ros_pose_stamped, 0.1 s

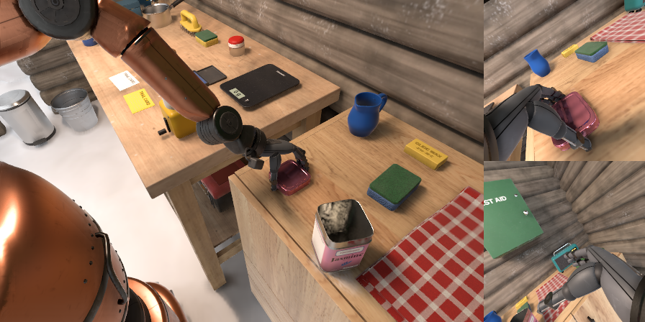R 329 -458 244, 87 48 -10, 49 -86 12, 81, tips 13 -10 103, 18 89 104, 3 90 105, -11 90 102. L 609 -101 13, 7 -35 -94, -100 -1 -7, 81, tips 13 9 104, 18 -84 105, 3 -85 105, -10 -85 102. Camera 322 -424 526, 32 61 -73, 83 -55 -10
right_pose: {position: {x: 0.3285, y: -0.4578, z: 0.2436}, orientation: {x: -0.705, y: -0.228, z: -0.660, w: 0.125}}
right_gripper: {position: 0.0806}
right_thumb: {thumb_x: 0.0125, thumb_y: -0.0103, thumb_z: 0.1033}
right_index: {index_x: 0.0178, index_y: 0.0890, index_z: 0.1043}
right_middle: {middle_x: 0.0033, middle_y: 0.0896, middle_z: 0.1053}
right_ring: {ring_x: -0.0106, ring_y: 0.0899, ring_z: 0.1022}
left_pose: {position: {x: 0.6091, y: -0.1007, z: 0.0131}, orientation: {x: 0.694, y: -0.697, z: 0.149, w: 0.099}}
left_gripper: {position: 0.0806}
left_thumb: {thumb_x: 0.0132, thumb_y: 0.0091, thumb_z: 0.1036}
left_index: {index_x: 0.0175, index_y: -0.0842, index_z: 0.1049}
left_middle: {middle_x: 0.0034, middle_y: -0.0846, middle_z: 0.1053}
left_ring: {ring_x: -0.0103, ring_y: -0.0851, ring_z: 0.1019}

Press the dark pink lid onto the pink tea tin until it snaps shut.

right_pose: {position: {x: 0.3287, y: -0.4578, z: 0.2436}, orientation: {x: -0.705, y: -0.228, z: -0.660, w: 0.125}}
left_pose: {position: {x: 0.6091, y: -0.1008, z: 0.0121}, orientation: {x: 0.694, y: -0.697, z: 0.149, w: 0.099}}
left_gripper: {position: 0.0646}
left_thumb: {thumb_x: 0.0132, thumb_y: 0.0003, thumb_z: 0.1050}
left_index: {index_x: 0.0175, index_y: -0.0741, index_z: 0.1069}
left_middle: {middle_x: 0.0034, middle_y: -0.0811, middle_z: 0.1063}
left_ring: {ring_x: -0.0103, ring_y: -0.0784, ring_z: 0.1019}
